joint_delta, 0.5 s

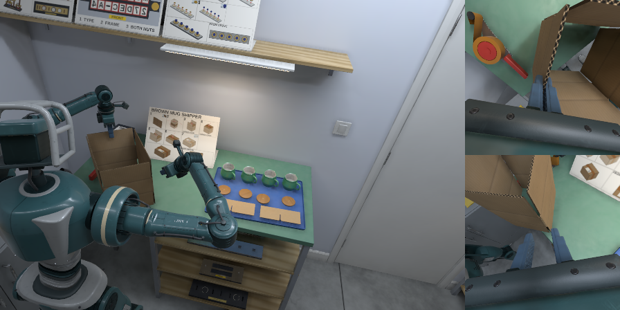R joints 41 91 -29 127 116 -54 -25, 395 -244 298, 39 63 -67, 85 -53 0, 30. L joints 97 14 -76 61 88 -107 -10, 562 86 306, 1 -1 -100, -84 -54 0, 3. Torso joints 508. Base. Camera -518 -594 1104, 80 7 -59, 16 -98 10

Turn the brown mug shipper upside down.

R500507499504505505498500 L500504502509503497506498 B616502464
